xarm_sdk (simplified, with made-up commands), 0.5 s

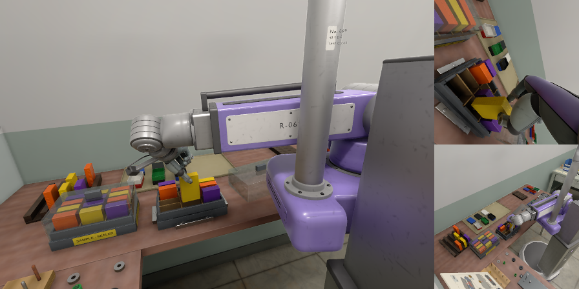R 154 449 147, 16 -47 -87, 96 29 1, 2, tips 15 31 122, 16 63 122, 7 33 70, -8 28 65, -16 31 56. Base. Camera -406 340 441, 95 2 -33, 0 -100 -5
arm.set_servo_cartesian([153.6, 448.5, 146.5, 179.1, 30.0, 106.4])
arm.set_gripper_position(18)
arm.move_thumb(14.6, 31.0, 121.6)
arm.move_index(15.6, 63.1, 122.3)
arm.move_middle(6.8, 32.9, 70.2)
arm.move_ring(-8.0, 28.4, 64.9)
arm.move_little(-16.4, 31.1, 56.5)
base.move(0.0, 0.0, 0.0)

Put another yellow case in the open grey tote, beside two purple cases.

arm.set_servo_cartesian([147.4, 447.4, 127.4, 175.0, 29.8, 102.9])
arm.set_gripper_position(0)
arm.move_thumb(16.6, 43.0, 118.6)
arm.move_index(16.6, 53.1, 120.4)
arm.move_middle(6.8, 32.9, 70.1)
arm.move_ring(-8.2, 28.5, 62.8)
arm.move_little(-15.8, 31.1, 57.5)
base.move(0.0, 0.1, 0.0)
